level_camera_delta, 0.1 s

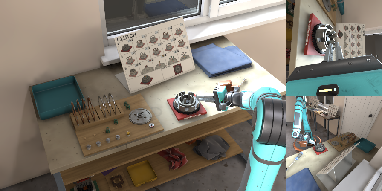R 249 1007 1159, -84 30 45, -26 -95 14, 9. Camera 1103, -2 65 76, 100 2 0

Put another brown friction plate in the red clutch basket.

R485459496500496494507
